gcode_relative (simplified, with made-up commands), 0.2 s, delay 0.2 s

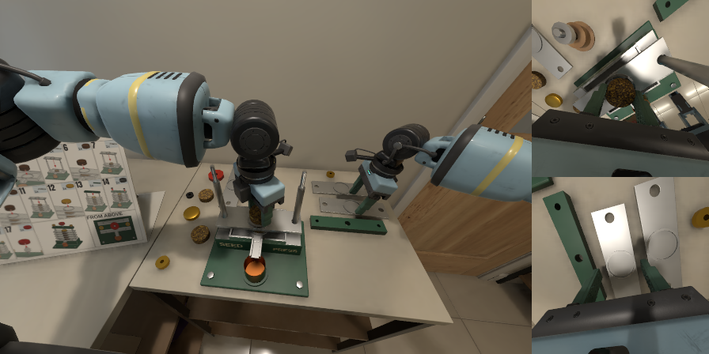R 572 -235 41, 1 17 -99, 100 -5 0, 68. L 446 45 116, 1 -1 -100, -77 -64 0, 46. Base. Head 5 42. Camera 199 7 451, 74 7 -67, 9 -100 0

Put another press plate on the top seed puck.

T1 G91 G1 X0.1 Y-0.3 Z-7.6
T2 G91 G1 X0.1 Y-0.1 Z-3.0 A0.0 B0.0 C0.0 S43.6
